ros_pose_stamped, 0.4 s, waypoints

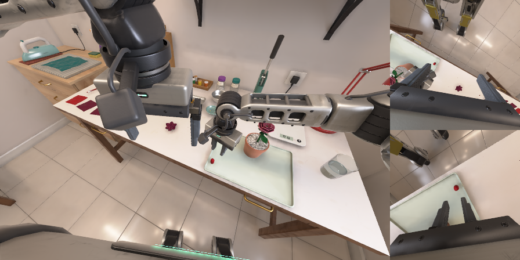R 397 -46 883, 1 0 -100, 56 83 0, 29. L 265 89 1111, 0 0 -100, 0 100 0, 110. Base. Camera 117 10 1306, 65 8 -75, 12 -99 0
right_pose: {position: {x: 0.3973, y: -0.0462, z: 0.8829}, orientation: {x: 0.292, y: 0.956, z: 0.000, w: 0.003}}
right_gripper: {position: 0.0291}
left_pose: {position: {x: 0.2647, y: 0.0888, z: 1.1111}, orientation: {x: 0.000, y: 1.000, z: 0.000, w: 0.000}}
left_gripper: {position: 0.1100}
base: {forward: 0.0000, left: 0.0000, turn_left: 0.000}

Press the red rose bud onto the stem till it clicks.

right_pose: {position: {x: 0.3912, y: -0.0321, z: 0.8355}, orientation: {x: 0.292, y: 0.957, z: 0.001, w: 0.002}}
left_pose: {position: {x: 0.2647, y: 0.0888, z: 1.1110}, orientation: {x: 0.000, y: 1.000, z: 0.000, w: 0.000}}
